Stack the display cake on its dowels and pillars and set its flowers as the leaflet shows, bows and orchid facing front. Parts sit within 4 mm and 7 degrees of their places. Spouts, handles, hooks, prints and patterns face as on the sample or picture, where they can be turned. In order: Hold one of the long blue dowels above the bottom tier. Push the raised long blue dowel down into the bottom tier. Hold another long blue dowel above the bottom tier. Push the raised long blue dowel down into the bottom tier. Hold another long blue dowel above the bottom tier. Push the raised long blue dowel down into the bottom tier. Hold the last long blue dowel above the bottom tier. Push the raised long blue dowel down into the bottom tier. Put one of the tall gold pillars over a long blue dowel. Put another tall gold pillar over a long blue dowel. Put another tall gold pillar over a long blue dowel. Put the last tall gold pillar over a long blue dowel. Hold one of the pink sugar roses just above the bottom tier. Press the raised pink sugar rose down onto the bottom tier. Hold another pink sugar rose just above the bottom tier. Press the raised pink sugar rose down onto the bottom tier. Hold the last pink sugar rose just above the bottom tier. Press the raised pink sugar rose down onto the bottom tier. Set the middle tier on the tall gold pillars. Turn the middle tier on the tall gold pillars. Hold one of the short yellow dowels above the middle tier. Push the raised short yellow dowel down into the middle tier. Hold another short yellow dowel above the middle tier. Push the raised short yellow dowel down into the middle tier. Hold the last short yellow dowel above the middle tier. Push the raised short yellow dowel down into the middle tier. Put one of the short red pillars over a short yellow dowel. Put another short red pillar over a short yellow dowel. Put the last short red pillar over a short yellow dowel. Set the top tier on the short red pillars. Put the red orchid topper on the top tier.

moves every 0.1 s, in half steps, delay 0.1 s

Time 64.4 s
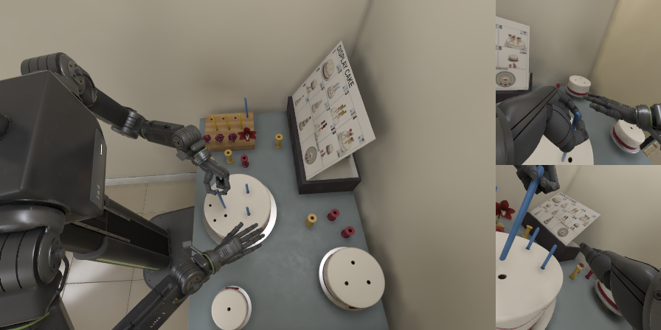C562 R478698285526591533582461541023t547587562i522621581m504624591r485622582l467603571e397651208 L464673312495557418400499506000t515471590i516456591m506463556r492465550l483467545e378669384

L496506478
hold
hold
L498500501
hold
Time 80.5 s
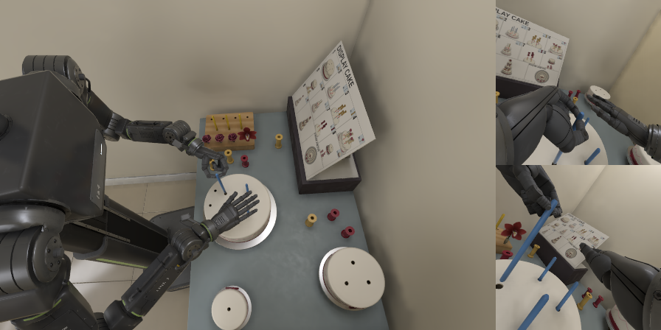C562 R477692308535585539572449546024t547587562i522621581m504625591r485622582l467603571e397662223 L463674329520546414403500477000t514471590i516454592m506463553r492466548l483468545e361668382

hold
hold
L498500501
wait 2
L499510502498500501500
Rm500499500 L499520502496500501500
Rm500503496 L499526502
L498524501
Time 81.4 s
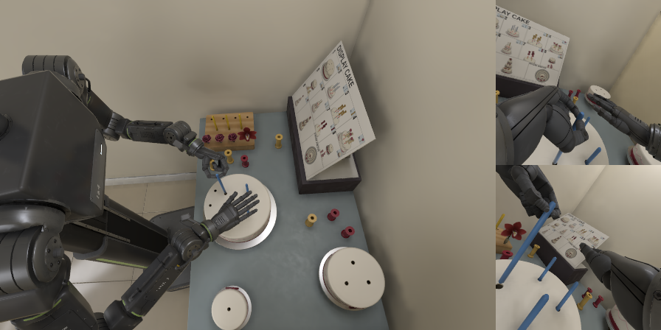C562 R477692308535585539572449546024t547587562i522621581m504625590r485622582l467603571e397662223 L463676329520546413403499477000t514471590i516454592m506463553r492466548l483468545e360668382

L498516501
Rm500503496
hold
Rm500499500
Rm500503497
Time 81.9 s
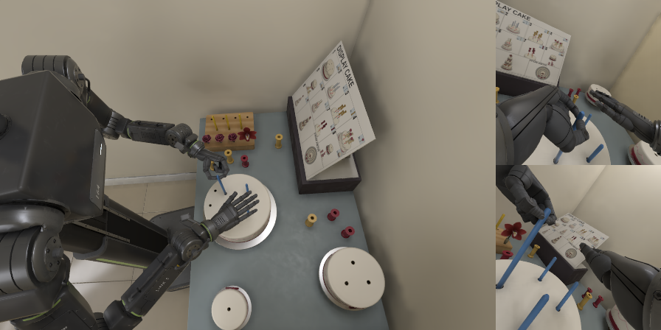C562 R477692308535585539572449546024t547587562i522621581m504626589r485622582l467603571e397662223 L463679330520545413403499477000t515471590i516455591m506463553r492466548l483468545e360667383

hold
hold
Rm500500499 Lt500497499i501503499l500500501
Rm500500499 Lt500500501i500501500l500500501
Rm500500499 Lt500501500i500499500l501500500
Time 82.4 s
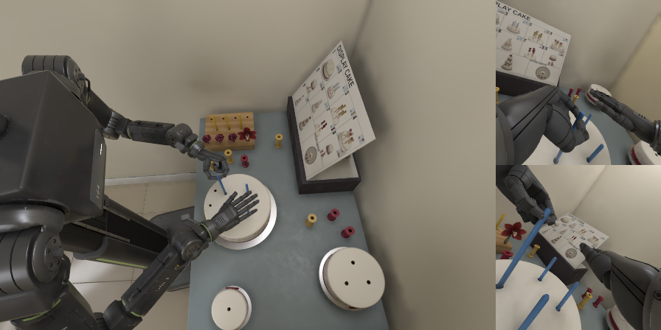C562 R477692308535585539572449546025t547587562i522621581m504628587r485622582l467603571e397662223 L463679330520545413403499477000t515471590i516455591m506463553r492466548l483468545e360667383

Rm500499500 Lt500502500i500498500l500500499
Rm500503496 Lt500502499i500498499
Lt500503500i500497500
Lt499508501i498490500m500501503r500500503l500500502
Lt499506501m500500505r500501503
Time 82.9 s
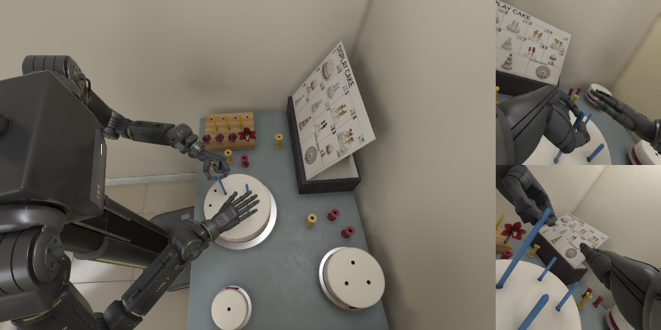C562 R477692308535585539572449546024t547587562i522621581m504625590r485622582l467603571e397662223 L463679329520545413403499477004t515474590i516452591m506463553r492466548l482468545e360667383

Lt499503500m500500505
Lm500500505r499500504l500499503
L500488500m500500504
L500470500
L498452501r500500502l500500501
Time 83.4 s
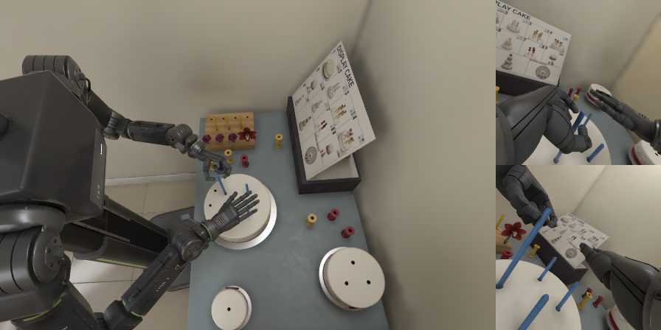C562 R477692308535585539572449546024t547587562i522621581m504626589r485622582l467603571e397662223 L463679329520545413403499477014t514479590i514442592m506463561r492466553l482467549e360667383

Rm500499500 L498444501
R496492507499498498500m500503496 L500444515499500498500
R491480521499496498500 L506446542497500497500
R485462542499490496500e524502504 L511456576495500495500
R476444563498484492500m500503496 L515468606494500493500e503468584
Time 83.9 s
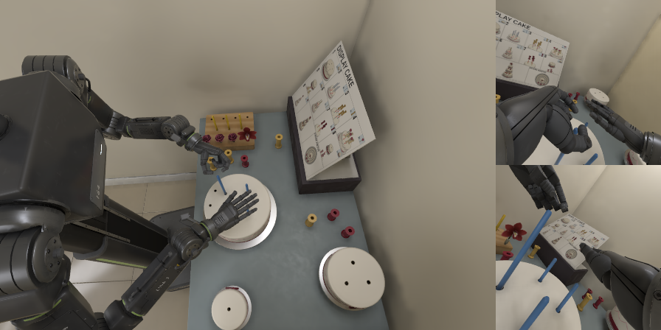C562 R476691309535585539571448547024t547587562i522621581m504626590r485622582l467603571e398662223 L464668332520545413403499477014t514479590i514442592m506463562r492466555l482467550e362667384

R469438582495478491500 L514476623492498492500
R465442595495474489500m500499500 L512478632493498491500
R462458600495474489500m500503497 L509480620494498493500
R461482596495474489500 L506482600495498495500
R468504578497480490500 L503486568
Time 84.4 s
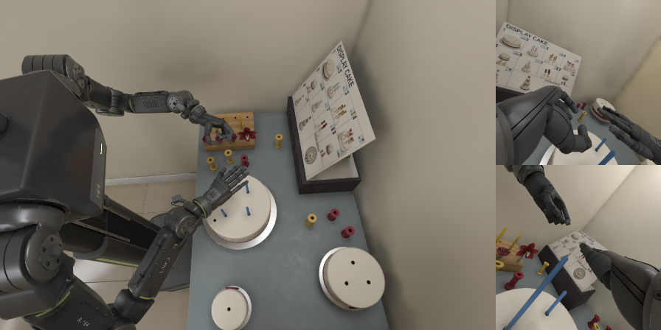C562 R470680326535584542560446559024t547587562i522621581m504625590r485622582l467603571e406665229 L467662357523540411403503476014t514479590i514442592m506463562r492466555l482467550e361658403

R479522550498486494500m500500499 L499492534497500497500
R490526522499492496500m500500499 L498496509499500498500
R495518505m500500499
Rm500499500
R498502499502498499500m500503496
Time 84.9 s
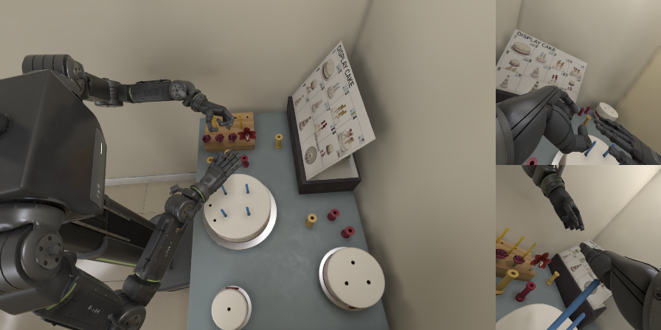C562 R466683337535583543551444566024t547587562i522621581m504626590r485622582l467603571e408667235 L467661366524538410403504476014t514479590i514442592m506463562r492466555l482467550e360655408

hold
hold
hold
R499498496
hold
hold
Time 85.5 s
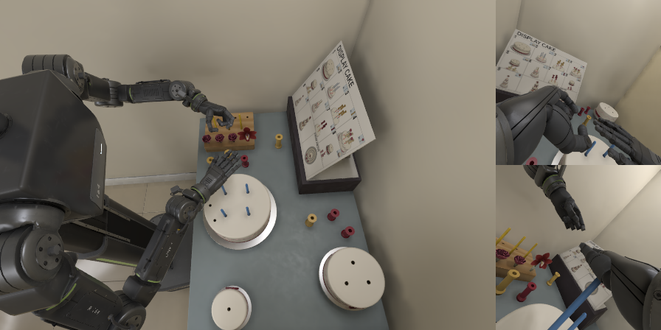C562 R466684337534583544550444566024t547587562i522621581m504626589r485622582l467603571e409667235 L467661366524538410403504476014t514479590i514442592m506463562r492466555l482467550e360655408

L497500497
hold
Rm500499500
Rm500503496
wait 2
R496516501m500503496
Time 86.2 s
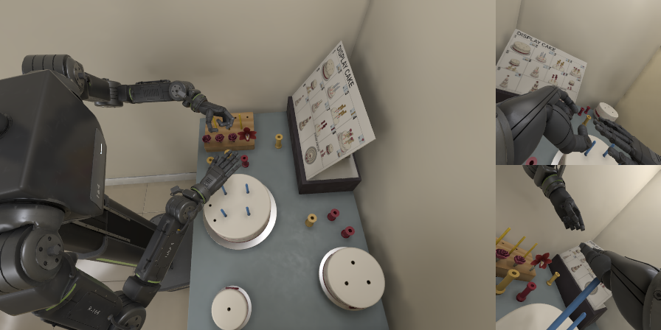C562 R466683337534583544550444566024t547587562i522621581m504626590r485622582l467603571e409667235 L467661365524538410403504476014t514479590i514442592m506463562r492466555l482467550e360655408

R496532501
R496546501m500499500
R498550499m500503497
R497552497
R499556496
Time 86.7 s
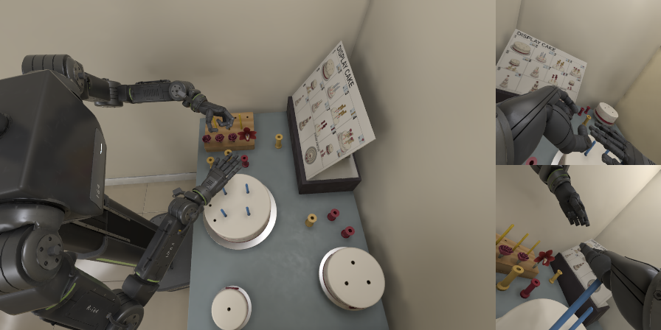C562 R466689338535583544550444566024t547587562i522621581m504625590r485622582l467603571e407667236 L467661365524538410403504476014t514479590i514442592m506463562r492466555l482467550e360655408

R499558498m500500499
R501560498m500500499
R501560498m500500499
R499558498m500499500
R499554498m500503496
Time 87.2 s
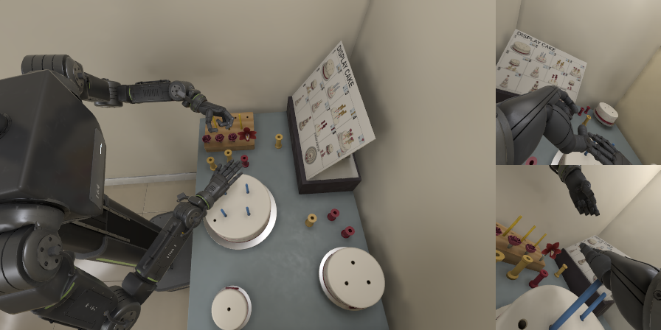C562 R466700337534583544550444566024t547587562i522621581m504626590r485622582l467603571e404668238 L467661365524538410403504476014t514479590i514442592m506463562r492466555l482467550e360655408

R499552498
R497548497
R497542497
R497530497
hold
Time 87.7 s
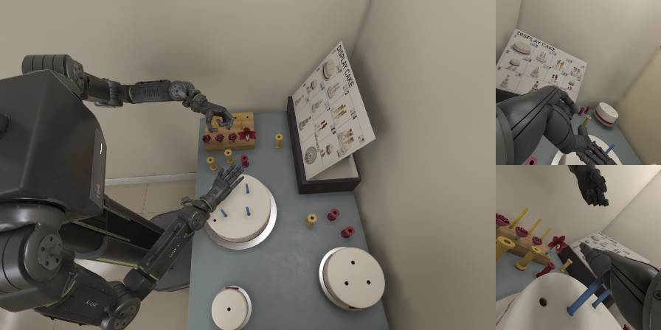C562 R466709337534583544551445566024t547587562i522621581m504626589r485622582l467603571e403669240 L467661365524538410403504476014t514479590i514442592m506463562r492466555l482467550e360655408

hold
hold
R497494497
R498474499
R502448501502500501500m500499500
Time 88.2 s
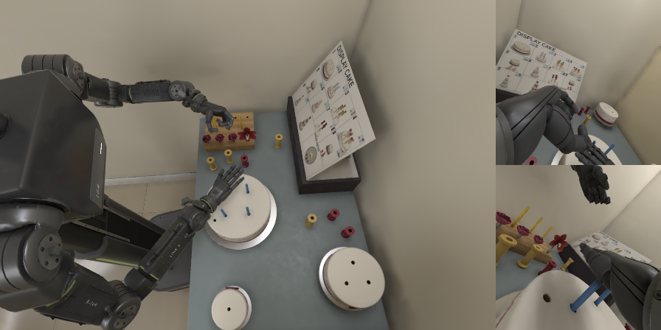C562 R466710337533584543551446567024t547587562i522621581m504626589r485622582l467603571e403669240 L467661365524538410403504476014t514479590i514442592m506463562r492466555l482467550e360655408

R508428508499496504500m500503496
R527432528493492512500
R543448550488488518500
R548464559487488520500m500503496
R542474553488490516500
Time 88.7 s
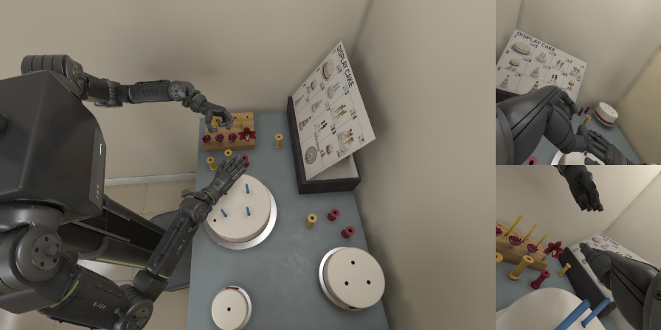C562 R470698342527587542552451570024t547587562i522621581m504626589r485622582l467603571e415667239 L467661365524538411403504476014t514479590i514442592m506463562r492466555l482467550e360655408

R524482533m500499500
Rm500503497
R499494502501498502500
hold
Rm500500499
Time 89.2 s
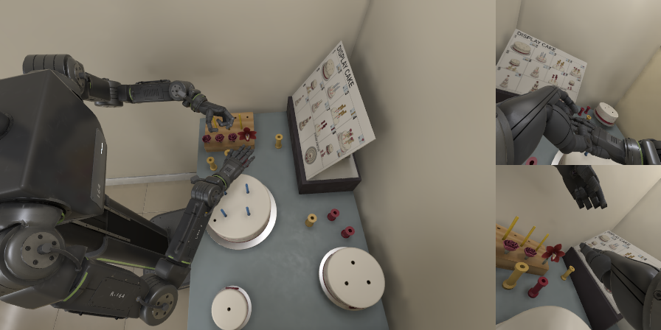C562 R475695349519591537552458575024t547587562i522621581m504626589r485622582l467603571e428665245 L467661366524538410403504476014t514479590i514442592m506463562r492466555l482467550e360655408

Rm500500499
R499500498m500500499
Rm500499500
Rt503499501i500498502
Rt516484509i500492508m500496503r500493507l500499502
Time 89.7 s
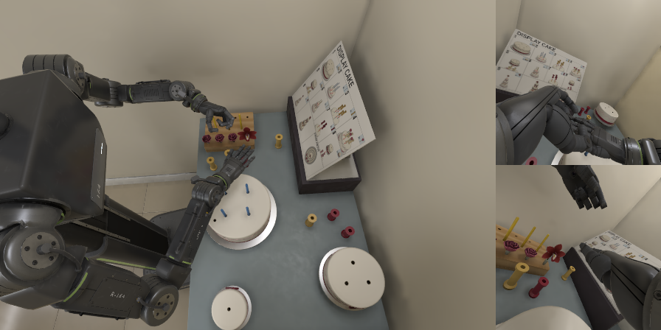C562 R475695349518591538552459575024t547587562i522621581m504625591r485622582l467603571e429665245 L467661365524538410403504476014t514479590i514442592m506463562r492466555l482467550e360655408

Rt518460525i499485514m501489507r502460520l502484512
Rt499437536i498478517m502478511r505424504l509448512
Rt463425533i498478514m501471509r506425470l514434487
Rt451440518i499483509r504456455l511452467
Rt466467504m500490501l509482470
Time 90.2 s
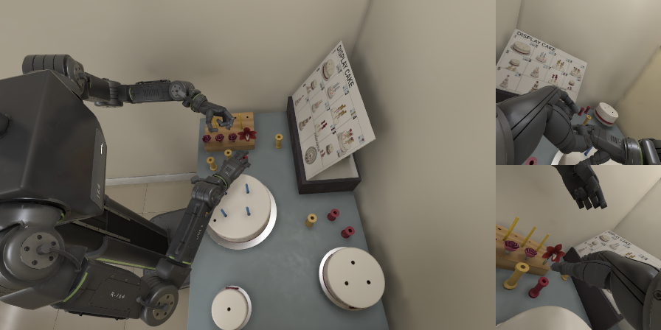C562 R475695349518591538552459575061t552526600i520598600m505600604r490546587l473550583e429665245 L467661365524538410403504476014t514479590i514442592m506463562r492466555l482467550e360655408

Rt485483497l504498487
Rt492493498l502500495
R489504505499500502500t494505500i500491501m500494500l501500497 L505508503504502501500
R472512518496496507500t496514501i500485501m500488500e506502515 L517524510513502503500
R450522535490492515500t499514501i500486501m500488500l500500499 L538538523524504504500
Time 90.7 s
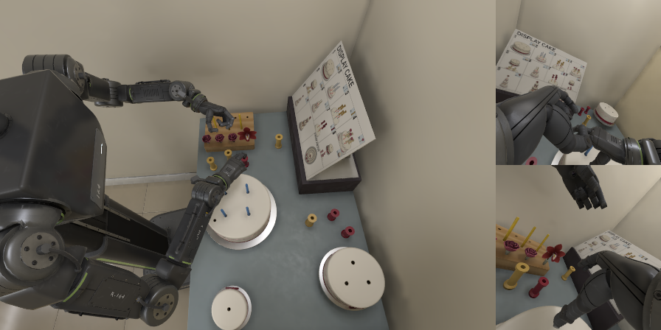C562 R475695349518591538552459575081t514492604i520587605m505589605r491534556l482533551e429665245 L467661366524538411403504476014t514479590i514442592m506463562r492466555l482467550e360655408

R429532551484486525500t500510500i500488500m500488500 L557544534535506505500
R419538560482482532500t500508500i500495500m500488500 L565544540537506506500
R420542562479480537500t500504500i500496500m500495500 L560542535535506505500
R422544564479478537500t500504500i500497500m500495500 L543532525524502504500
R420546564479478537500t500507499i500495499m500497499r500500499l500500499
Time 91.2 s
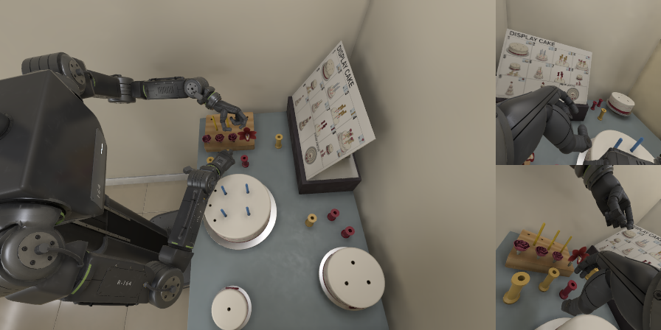C562 R460702359498596528550477583048t513509605i520570605m505570605r491534556l482533550e431665254 L478671373518557420402505481014t514479590i514442592m506463562r492466555l482467550e373655411

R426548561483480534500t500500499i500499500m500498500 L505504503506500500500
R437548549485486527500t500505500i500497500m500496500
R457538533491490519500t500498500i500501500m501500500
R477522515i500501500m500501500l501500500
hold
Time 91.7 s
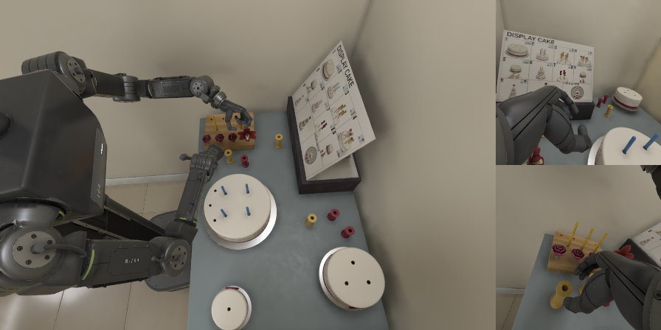C562 R445713371473595514541499591040t513514604i520566605m505566605r491534555l482533550e434664270 L481673375517562424402505482014t514479590i514442592m506463562r492466555l482467550e376654412

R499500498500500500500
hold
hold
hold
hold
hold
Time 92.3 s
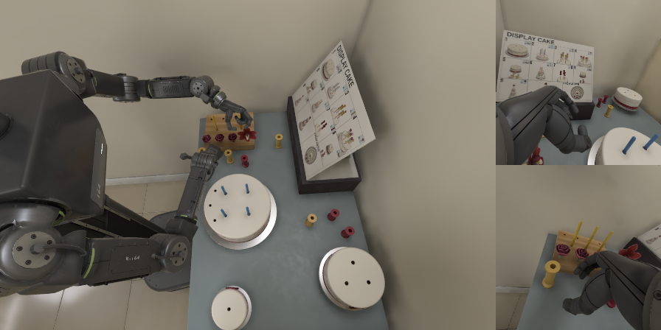C562 R444714372471595513541500591044t513511604i520567605m505568605r491534555l482533550e434664271 L481673375517562423402505482014t514479590i514442592m506463562r492466555l482467550e376654412

R499482496500504500500
R501468498500510500500
R519468503500516500500
R542482509501522502500
R570500520502530501500
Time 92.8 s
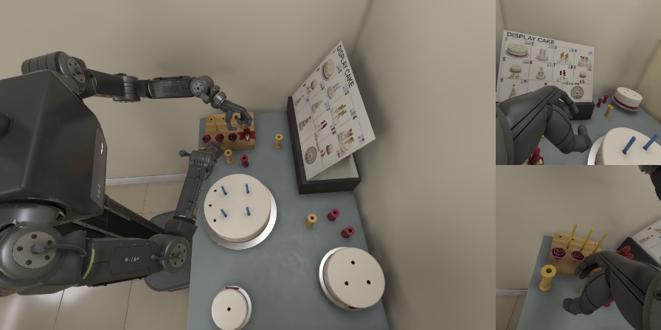C562 R446710372472595514546500589044t513511604i520567605m505568605r491534555l482533550e433664271 L481673375517562424402505482014t514479590i514442592m506463562r492466555l482467550e376654412

R586514525502536501500 L499500498
R580522532502534501500e518480549
R561524531502526501500e524476547
R535516521e521480531
Re509490518
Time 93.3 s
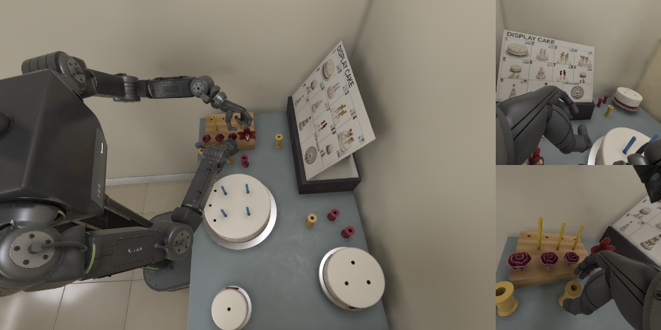C562 R461713379474594522564500577044t513511604i520567605m505568605r491534555l482533550e436661279 L481673375517562424402505482014t514479590i514442592m506463562r492466555l482467550e376654412

R502500501
hold
hold
hold
hold
R499518498e508494506
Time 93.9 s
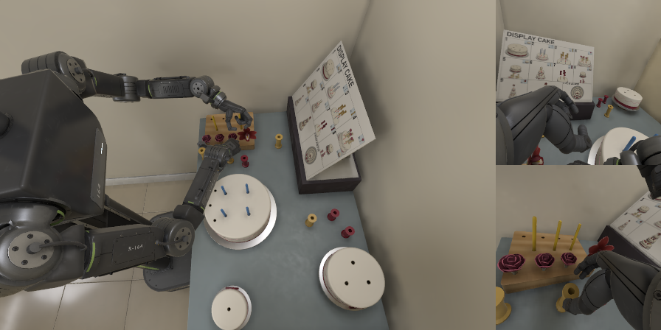C562 R463714379474594522565500576044t513511604i520567605m505568605r491534555l482533550e437660281 L481673375517562424402505482014t514479590i514442592m506463562r492466555l482467550e376654412

R499538498e513490511
R501552496e517486516
R501552496500502500500e514486519
R501536496e510490514
hold
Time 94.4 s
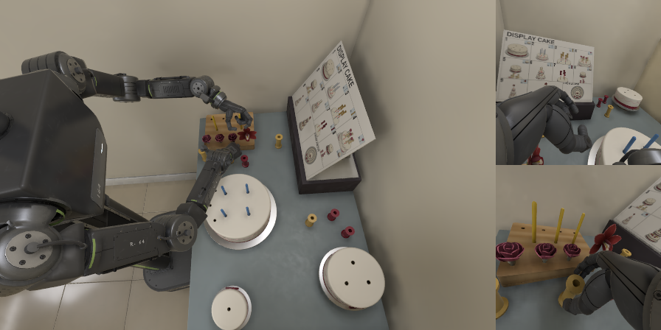C562 R463723379474594522566500576044t513511604i520567605m505568605r491534555l482533550e439658283 L481673375517562424402505482014t514479590i514442592m506463562r492466555l482467550e376654412

hold
hold
Rt500503500i500497500m500497500
Rt500505500i500495500m500495500
Rt500505500i500495500
Rt500504500i500495500m500495500
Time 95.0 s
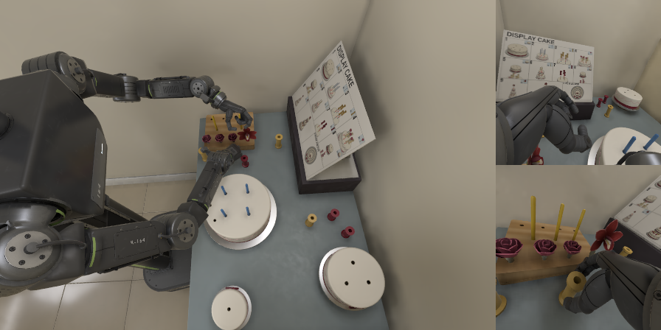C562 R463724379474594522566500575037t513514604i520564605m505564605r491534555l482533550e439657284 L481673375517562424402505482014t514479590i514442592m506463562r492466555l482467550e376654412

Rt500504500i500495500m500495500
Rt500504500i500495500m500495500
Rt500504500i500495500m500495500
Rt500504500i500495500m500495500
Rt500504500i500495500m500495500
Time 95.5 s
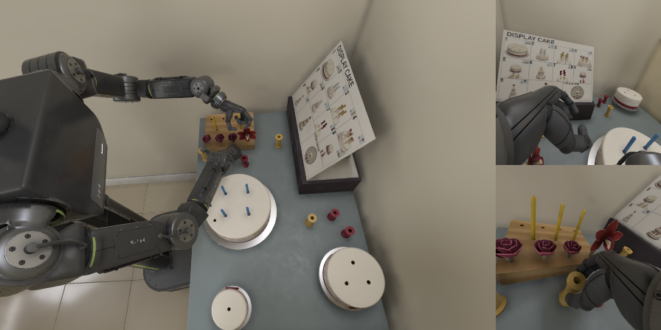C562 R463724379474594522566500575024t513520604i520556605m505557605r491534555l482533550e439657284 L481673375517562423402505482014t514479590i514442592m506463562r492466555l482467550e376654412

Rt499504500i500495500m500495500
Rt499504500i500495500m500495500
Rt500499500i500499500m500495500
Rm500495500
Rt501507499i499496499m500499499
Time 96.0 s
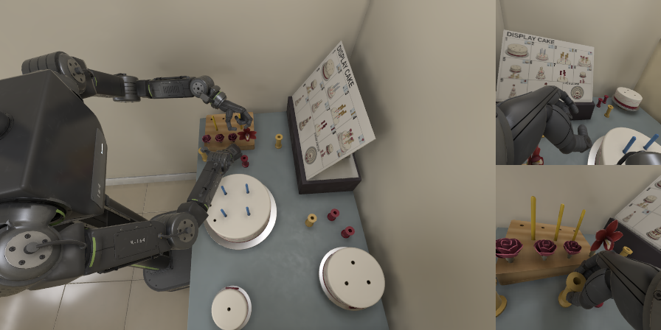C562 R463724379474594522566500575017t512522605i520552606m505550606r491534555l482533550e439657284 L481673375517562423402505482014t514479590i514442592m506463562r492466555l482467550e376654412

Rt501514497i499493498m500498498r500500498l500500498
Rt500512497i499495498m500499498
Rt501511497i499494498m500497498r500500497l501500498
Rt501511497i499493498m500496498l501500498
Rm500495498r500500498
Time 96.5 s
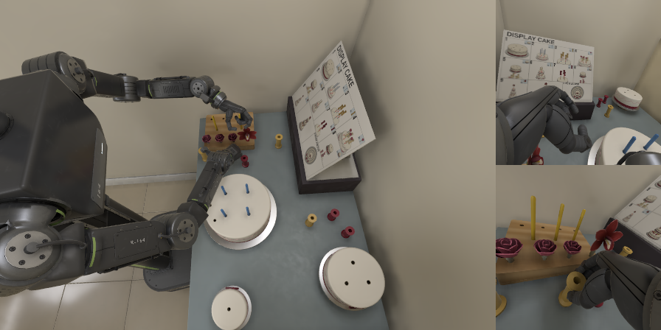C562 R463724379474594522566500575015t512524604i520552606m505551605r491534552l482533548e439657284 L481673375517562423402505482014t514479590i514442592m506463562r492466555l482467550e376654412

Rr500500498l500500498
Rt502511497i498492498r500500498l500500498
Rt502512497r500500498
Rr500501498l501499500
hold
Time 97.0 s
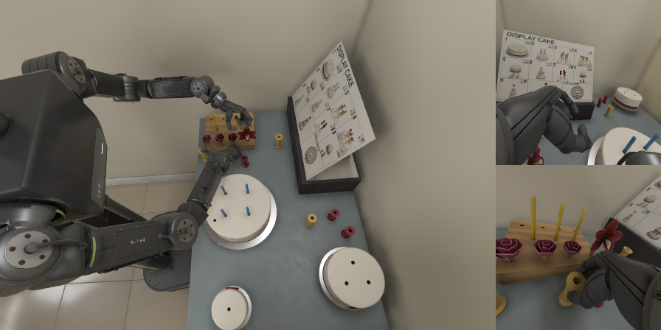C562 R463724379474594522566500575014t512524604i520552606m505550605r492534549l482533545e439657284 L481673375517562423402505482014t514479590i514442592m506463562r492466555l482467550e376654412

Ri499492497
hold
hold
hold
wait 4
R498484499e512494497
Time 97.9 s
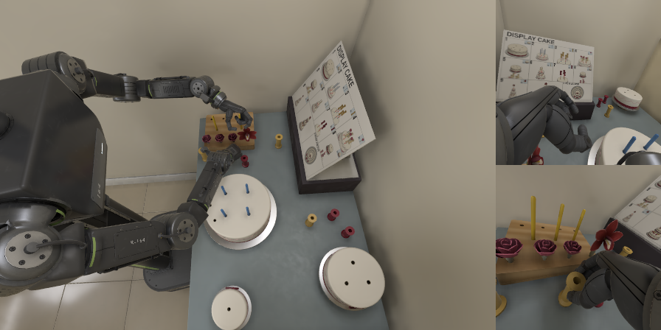C562 R463724379474594522566500575014t512524604i521551606m505550605r492534549l483532545e439657284 L481673375517562423402505482014t514479590i514442592m506463562r492466555l482467550e376654412

R498466494500498500500e525488485
R496440480500492500500e538488458
R495422460500488500500e544488434
R492408434500482500500
R491400415500478500500
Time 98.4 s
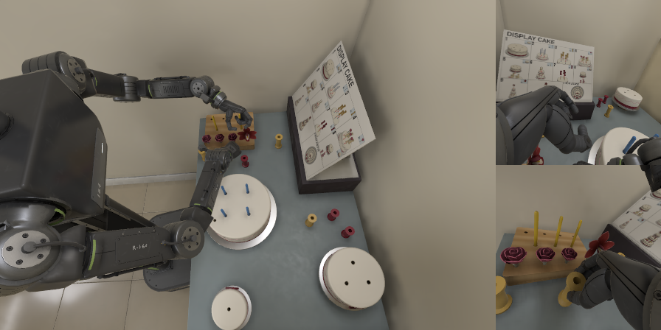C562 R463714376474594521563500578014t512524604i521551606m505550605r492534549l483532545e444656278 L481674375517562423402505482014t514479590i514442592m506463562r492466555l482467550e376654412

R491398401500472500500e546472391
R496400397501468502500
R508402396501466502500
R525406397499466502500
R547410401498466501500
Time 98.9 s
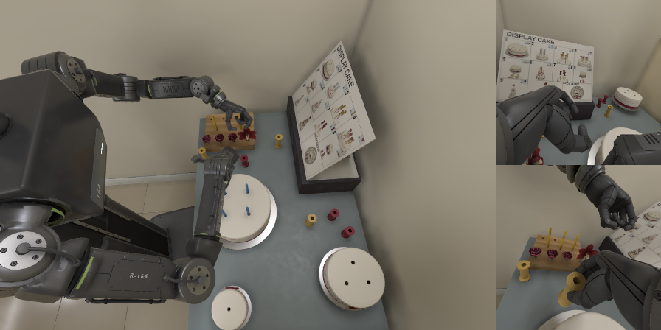C562 R462695357471594516548499588014t512524604i521551606m505550605r492534549l483532545e454650255 L481673374517562423402505482014t514479590i514442592m506463562r492466555l482467550e376654412

R565416405498468501500
R583426410501470502500
R591438418501474502500
R579464434501480502500
R559486452500486500500
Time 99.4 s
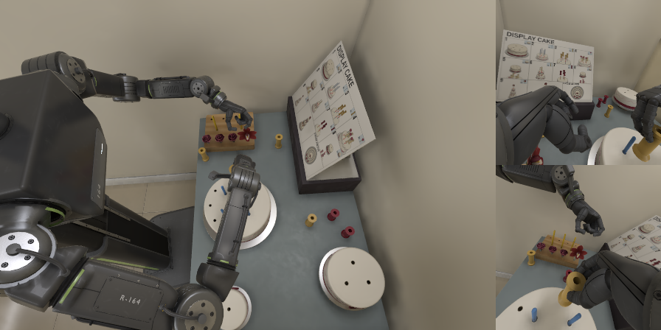C562 R478677336467594508525500597014t512524604i521551606m505550605r492534549l483532545e463635240 L481673374517562424402505482014t514479590i514442592m506463562r492466555l482467550e376654412

R532502472500492500500
R515502487
hold
hold
hold
hold
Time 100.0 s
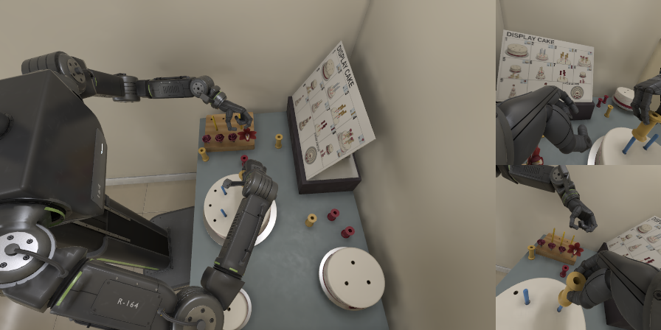C562 R484677331467594507520500598014t512524604i521551606m505550605r492534549l483532545e464633238 L481673374517562424402505482014t514479590i514442592m506463562r492466555l482467550e376654412

hold
R500508500
R501518502499500498500
R501528502
R501534502
R500548500
R498560499
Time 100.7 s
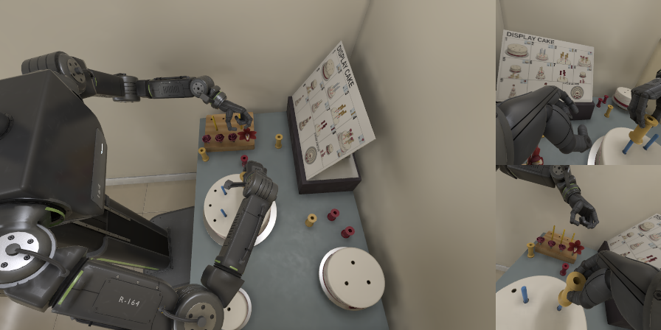C562 R485681332467594506520500598014t512524604i521551606m505550605r492534549l483532545e463635240 L481673374517562424402505482014t514479590i514442592m506463562r492466555l482467550e376654412

R497570497
R497570497
R497560497
R497546497
R498526499
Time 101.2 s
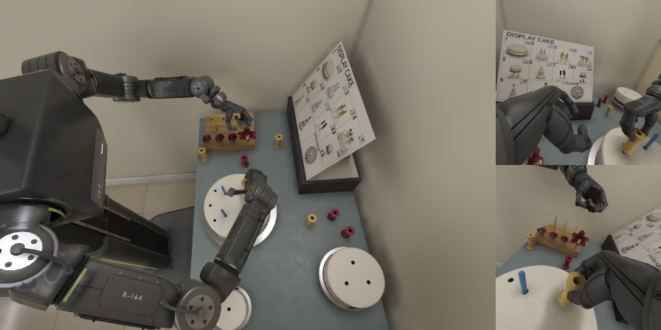C562 R485695332467594506520500598014t512524604i521551606m505550605r492534549l483532545e460640242 L481673374517562424402505482014t514479590i514442592m506463562r492466555l482467550e376654412

hold
hold
hold
Rt501506499i499496499m500498499
Rt501500500i500499500m500499500
